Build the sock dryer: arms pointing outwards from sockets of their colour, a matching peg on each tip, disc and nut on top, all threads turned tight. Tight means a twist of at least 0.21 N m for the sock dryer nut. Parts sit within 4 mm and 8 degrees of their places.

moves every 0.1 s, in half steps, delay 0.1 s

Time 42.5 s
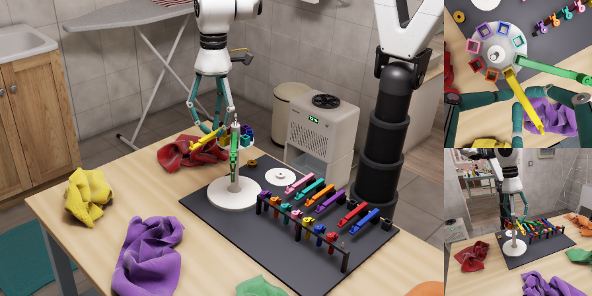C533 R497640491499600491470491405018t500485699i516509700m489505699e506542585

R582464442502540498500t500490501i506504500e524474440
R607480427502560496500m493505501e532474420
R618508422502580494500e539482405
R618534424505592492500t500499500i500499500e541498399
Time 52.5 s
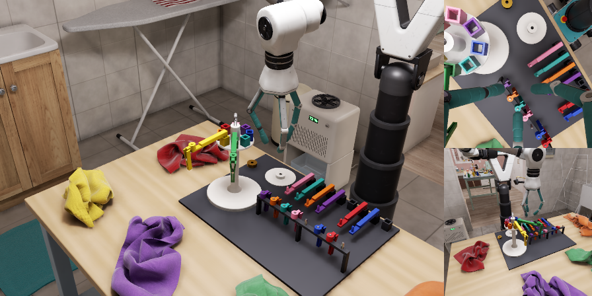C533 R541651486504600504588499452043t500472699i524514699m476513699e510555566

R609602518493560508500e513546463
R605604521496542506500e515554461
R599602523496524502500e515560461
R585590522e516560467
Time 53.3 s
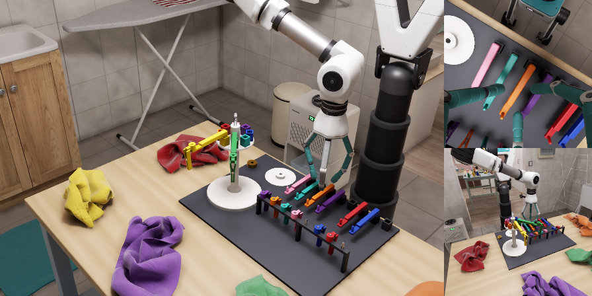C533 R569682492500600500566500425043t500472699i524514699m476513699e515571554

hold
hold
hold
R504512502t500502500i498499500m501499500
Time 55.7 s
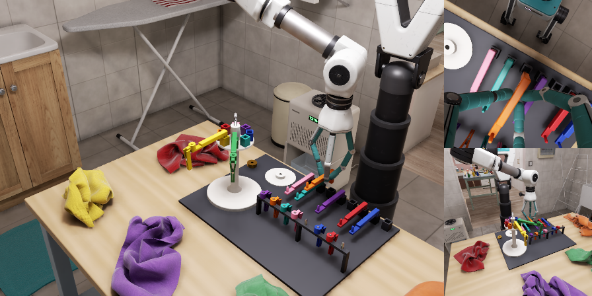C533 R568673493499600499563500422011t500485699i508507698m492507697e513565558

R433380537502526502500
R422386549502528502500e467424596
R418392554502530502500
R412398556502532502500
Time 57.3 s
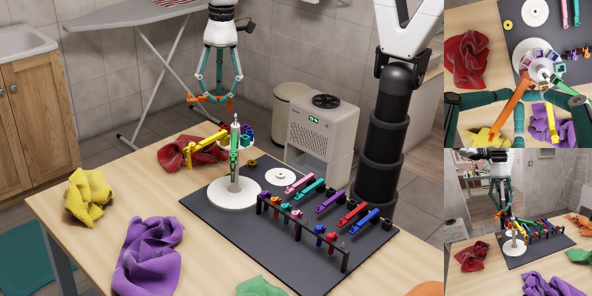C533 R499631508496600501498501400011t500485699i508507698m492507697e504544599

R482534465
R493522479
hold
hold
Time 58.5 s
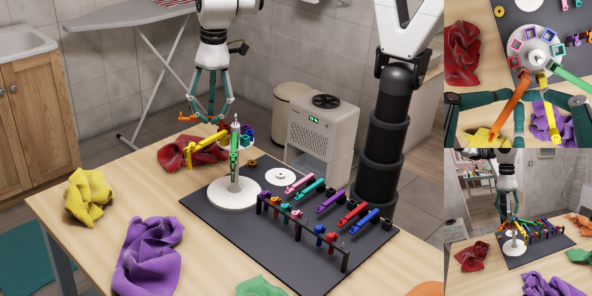C533 R495640501495600503494503400011t500485699i508507698m492507697e504549589

R504526500e498512494
R504526500e498510496
R504520500e498510498
Re500504500
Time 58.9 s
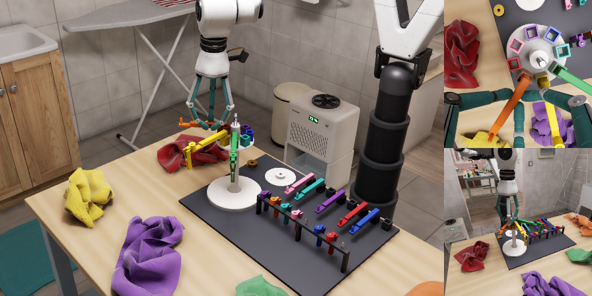C533 R495645502495600504494504400011t500485699i508507698m492507697e504551588

hold
hold
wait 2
R502496500t500503499i499498499m501498499
R502492500t500501500i500500501m500500501
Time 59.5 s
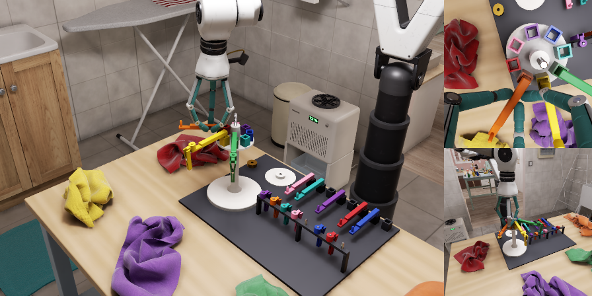C533 R495646502495600504494503400011t500485699i507507698m492507697e504550588

R500486500t500499500i501500500m499501500
R496480500t500498500i502501500m498501500
R492470501t500498500m498501500
R492458499500504500500t500497500i503501500m497501500
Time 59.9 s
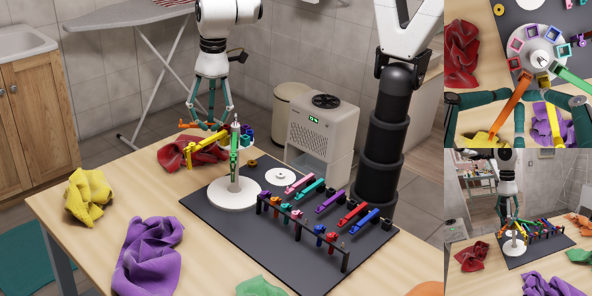C533 R495644502495600504494503400015t500483699i509508698m490508698e504550588

R507442484498514500500t500492500i510505501m491504501
R530432468498530500500t500492500i512505501m489505501
R564438444496556500500t500494500m491504501e517464453
R591452428496578502500i505502500m495502501
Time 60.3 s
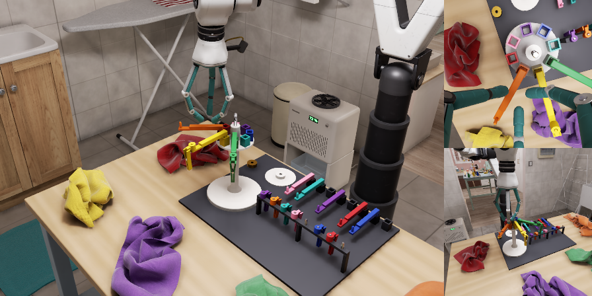C533 R496635498496600503483502401034t500475699i519512699m481512699e505545585

R608482419496596502500
R612514422494604500500i501500500
R605546429494608500500e525506424
R595570439494610500500m499500500e523518429
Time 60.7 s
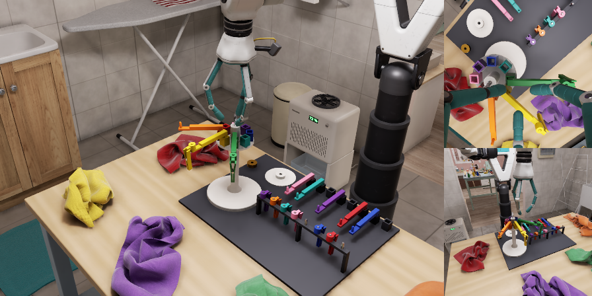C533 R511632487496600503440500420039t500474699i522513699m478513699e509542575

R582594450494610500500e521530431
R573610457494610500500e519544437
R561622466494604498500e516554443
R550626473496596498500
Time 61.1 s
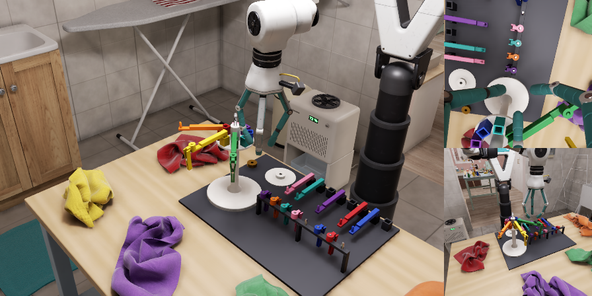C533 R527649476498600502402499480040t500474699i522513699m477513699e514548560

R537614481496578498500
R529598488496560500500
R519576493498540500500
R512558497498524500500
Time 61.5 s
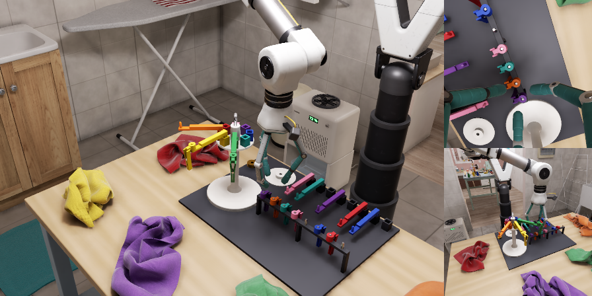C533 R533669473500600501403500524040t500474699i522513699m477513699e516558554

R508534499
hold
hold
hold
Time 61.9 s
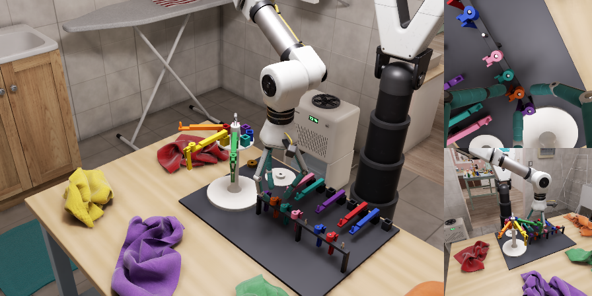C533 R534675472500600500405500531040t500474699i522513699m477513699e516561553

R502510500t500502500i499499500m502499500e502504496
R502522498t500508500i494496500m507496500
R502528498t500511500i491494500m510494500
R502526498t500511500i490495500m510494500
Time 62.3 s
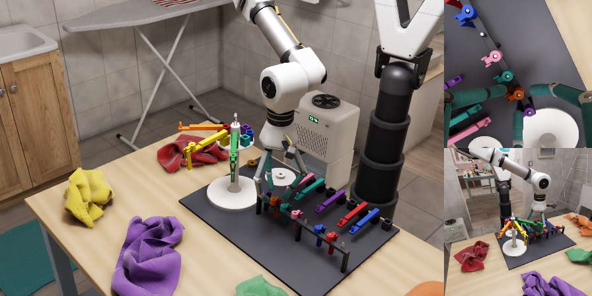C533 R534677472500600500405500531031t500479699i519511699m481511699e517562552

R502516500t500502499i497498499m503498499
Rt500505499i493496498m507496498
R504500500t500499500i501500500m500501500
Rt500504499i496498499m505497499
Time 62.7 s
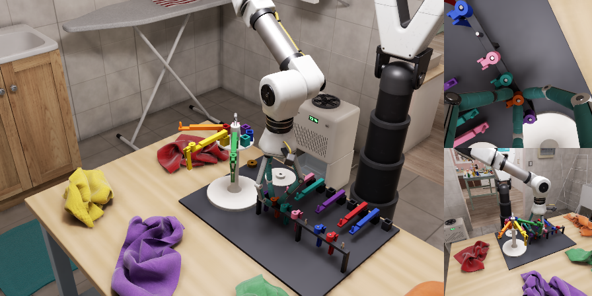C533 R534680472500600500405500531014t500487699i512506698m489506698e517564551

R504496500t500504499i495497499m506497498
R502490500
R502478500
R504464502
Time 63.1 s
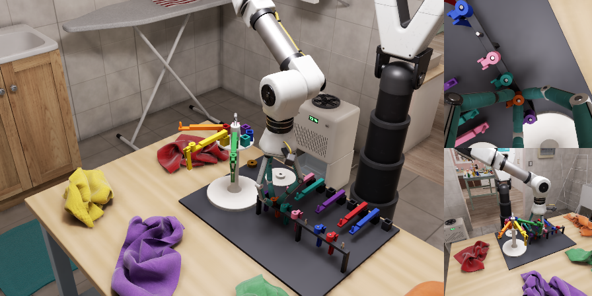C533 R534680472500600500405500531012t500488698i511506699m489506699e517563551

R508438507500498500500i495498498
R513414511500492500500e493448520
R511384517500472500500e492428528
R507364521500450502500
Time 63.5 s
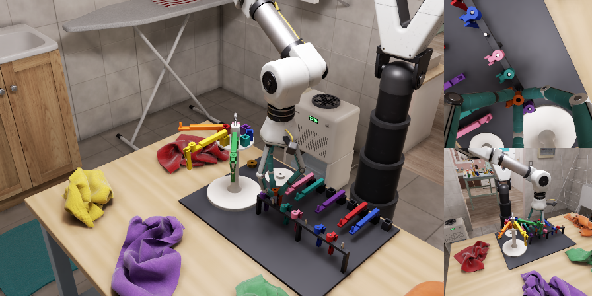C533 R535671473500600500405500530012t500488699i511506699m489506699e516558554

R494352522502428502500
R480350523502414502500
R456356521502402502500
R436366522502394502500e486458555
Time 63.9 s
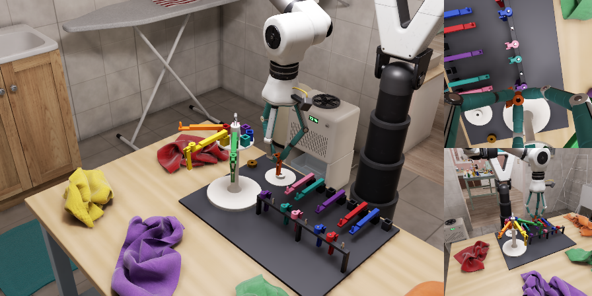C533 R533644477499600499401499486012t500488699i511506698m489506699e513543564

R416386524504388502500e486472551
R400406525504386502500e485486547
R384432526504386502500e483502543
R372456529504386502500e481516539
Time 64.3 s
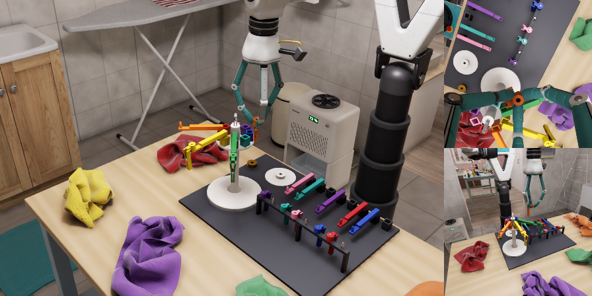C533 R520627480498600499424498435012t500488699i511506698m489506699e511539571

R365484535504386502500e479530537
R363504542504386502500e479536541
R368526555504390504500e477542542
R377540563504398504500e478542549
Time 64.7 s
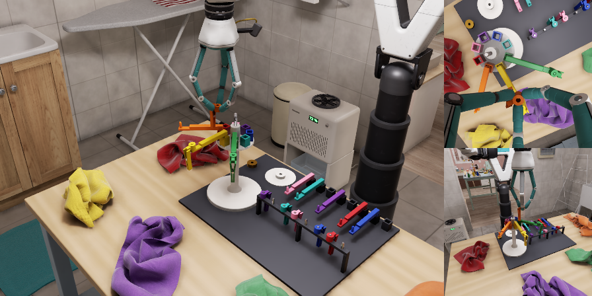C533 R494623487498600499488499401012t500488699i511506698m489506699e507544580

R403546571504414504500e478542553
R431544571502432502500e482532557
R461534563502454502500
R482526551502472502500
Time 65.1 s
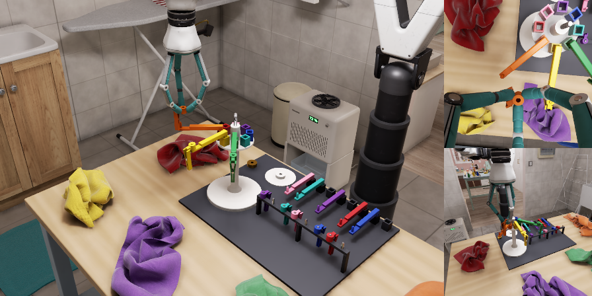C533 R477631499497600499536500407012t500488699i511506698m489506699e504550589

R496514532502486502500
R503506514
R504500504500498502500
Ri495499499m505497499
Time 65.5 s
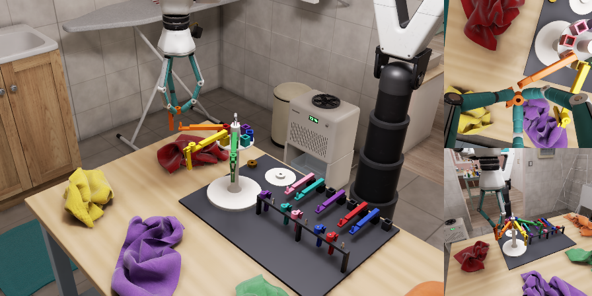C533 R476634504496600499544501410012t500488699i511506698m489506699e503551593

hold
hold
R506508498500490494500
R506520498503482488500
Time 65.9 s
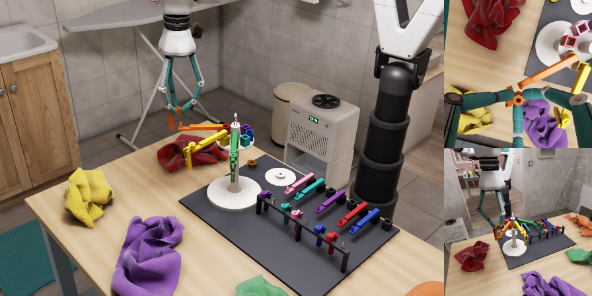C533 R476634504495600499545501411012t500488698i511507699m489506699e503551593

R506528498503482488500
R506530500
R506528500
R506522502500498500500
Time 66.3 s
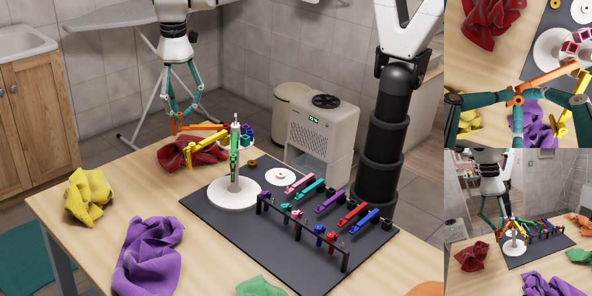C533 R477639504502600500553500415012t500488698i511507699m489506699e503554591

R504520502498498498500
R504520500498500496500
R500516500499500488500
R500512500499500480500
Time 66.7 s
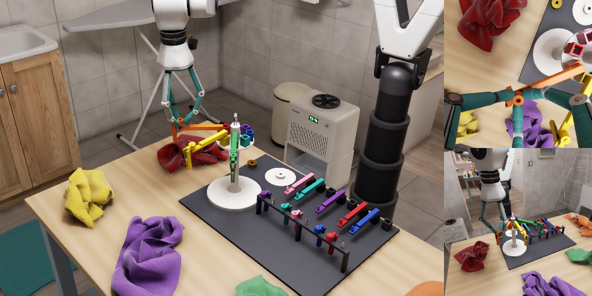C533 R477643504503600500553498415012t500488698i511507699m489506699e502557591

R500506500499500482500
hold
Ri496497498m506498497
hold
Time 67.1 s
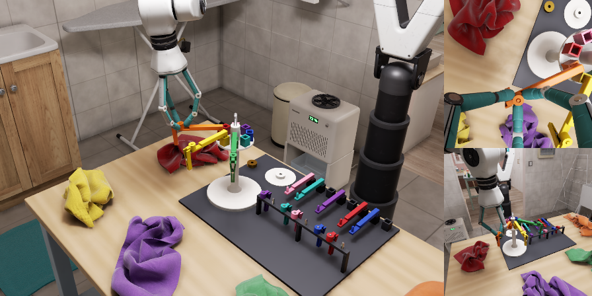C533 R477644504512599500553493415012t500488698i511507699m489506699e502558589

hold
hold
Rt500502499i498499499m503499499
Rt500499500i499500500m500500501
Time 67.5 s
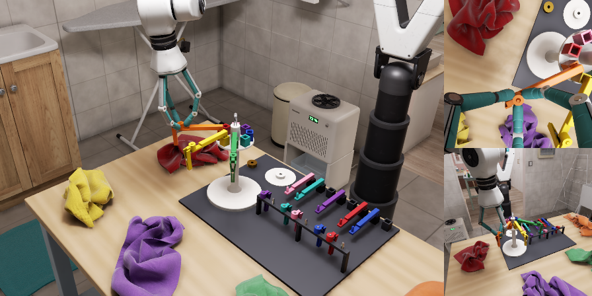C533 R477645504512599500553493415012t500488699i511506699m489506698e502558589

Ri501501500m499500500
Rt500499500m499501500
hold
hold
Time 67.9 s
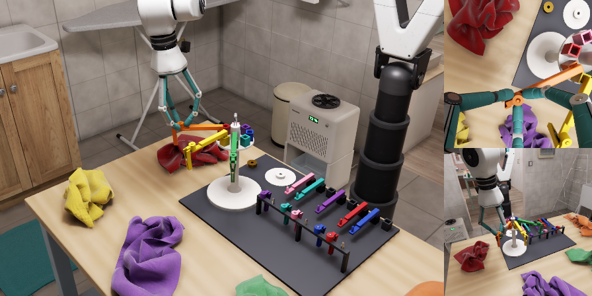C533 R477644504512599500553493415015t500486698i512507699m487507699e502558589

hold
R504490500t500494500i505503500m495503500
R502484500t500487501i511506501m489506501
R502470500t500487501i511506501
R506460498e502482498
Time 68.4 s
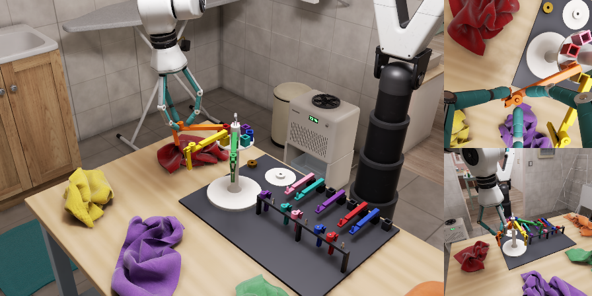C533 R477643504512599500553493415032t500477699i519511699m480511699e503558589

R527454488i503502500m497502500e504476498
R554452478e505474492
R589458462500498502500e505476486
R614466450500496504500e507476480
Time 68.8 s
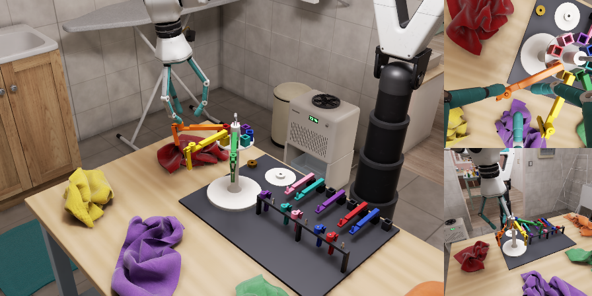C533 R482636501512599499553493415043t500472699i524514699m476514699e503554589

R632480443500494504500
R638492442500492504500
R642506444500492504500
R640518446500492506500e514498447
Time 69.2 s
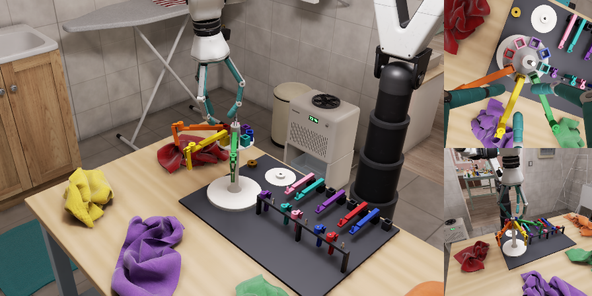C533 R506633491509600500557495418043t500472699i524514699m476514699e505550582

R640532450500492506500e516502443
R638544454500492506500e518508439
R635556460500492506500e521516435
R633564463500492504500e523522433
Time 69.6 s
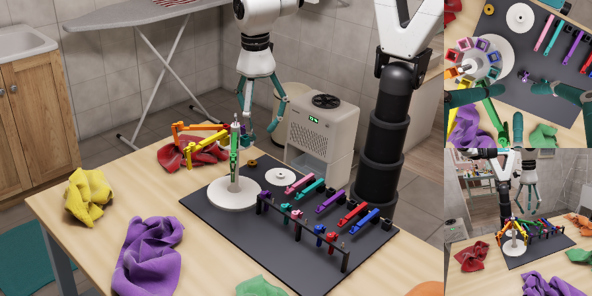C533 R529641483505600500560497420043t500472699i524514699m476514699e508551571

R631570467500492504500e525526434
R626576471498492504500
R624582475498494506500
R622586479500494504500
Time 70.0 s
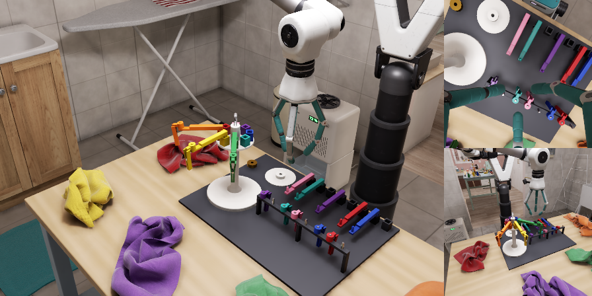C533 R548652478502600500564499423043t500472699i524514699m476514699e512554561

R622588483500494504500
R619590484e545552429
R617590488498496502500
R611586490
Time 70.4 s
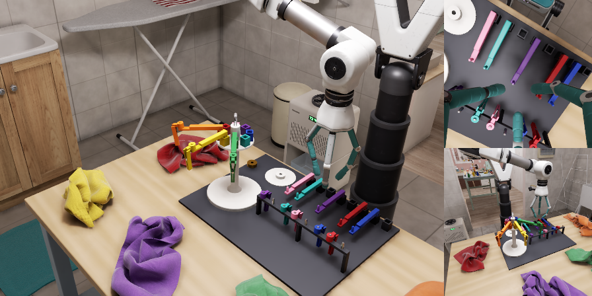C533 R568667475500600501566500425043t500472699i524514699m476514699e519563548

R599576493
R583564496
R562548498
R548536499
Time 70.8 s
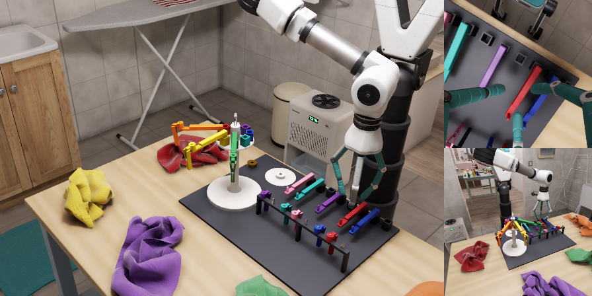C533 R584680473500600500567500425043t500472699i524514699m476514699e528572538

R530522500
hold
hold
hold
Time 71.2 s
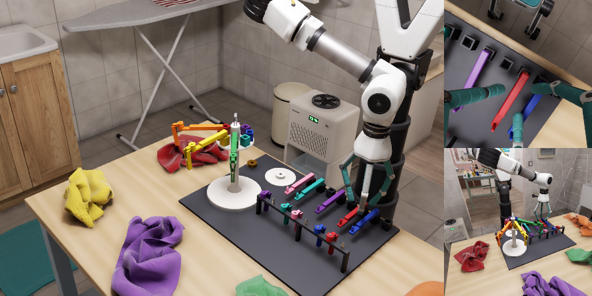C533 R588684473500600500567500425043t500472699i524514699m476514699e531576535

hold
R502510502t500505500i495497500m505497500
R502522502t500511500i490495500m510495500
R502530502t500512500i490494500m510494500
R502526500t500501500i498499500m502499500e506512496
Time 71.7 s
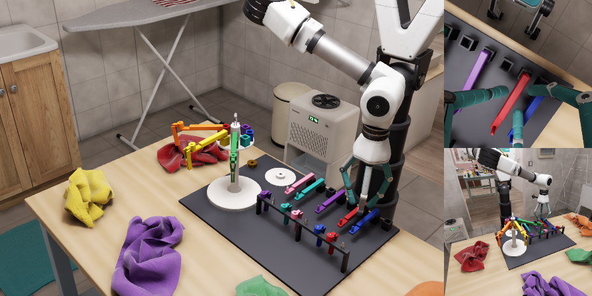C533 R588687474500600500567500425024t500482699i516509699m484510699e531578535

R504516500t500505499i493496498m507496498
R504508500t500503500i498499500m502499500
Ri497498500m503498500
R502500500t500501500i500499500
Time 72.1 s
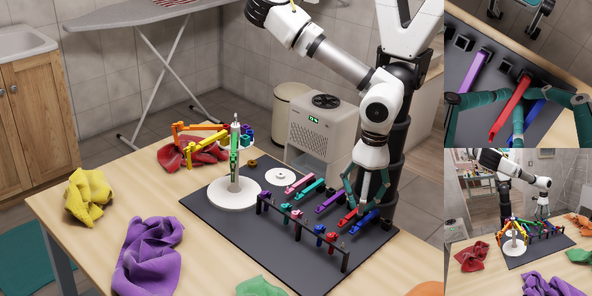C533 R588690474500600500567500425017t500485699i512508699m488508699e532579535

Rt500505498i494496498m506496498
R502498500i493496497m506496497
R504494500500500502500t500507498i492495498m507495498
R504490500498500504500t500507498i495495498
R504486500i498495499m503496499
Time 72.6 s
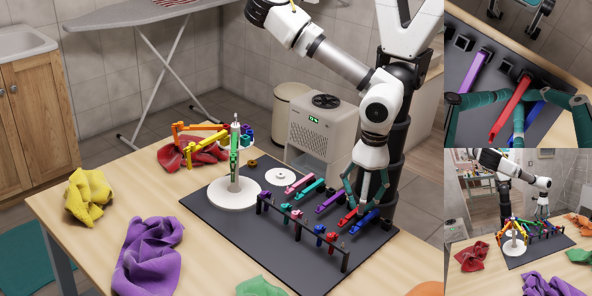C533 R588690474500600500567500425011t500485699i508507698m491507698e532578535

R504482500m503495499
R502476500
R500470502
R495460512
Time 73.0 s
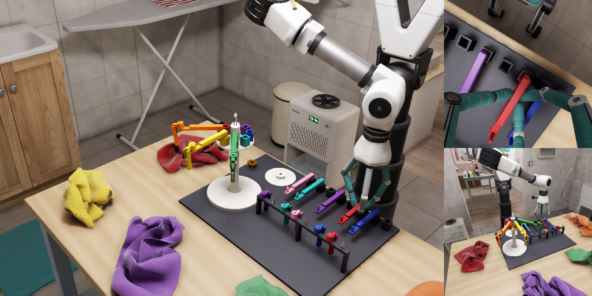C533 R588687474498600499567500425011t500485699i508506698m491506699e532577535

R486450525500502500500i499494499m502494498
R465436546500506500500
R445424564500514500500e437442568
R428418577502526500500e428438587
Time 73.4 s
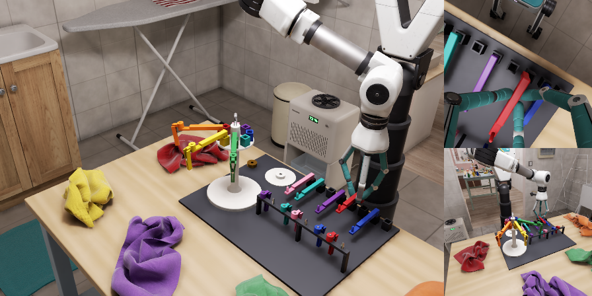C533 R584678478498600499565500424011t500485699i509506698m492506698e524569542

R420416583502540500500e429438599
R412418582502552500500m501495499e432442609
R408420580502558500500e440444614
R404420575504564502500
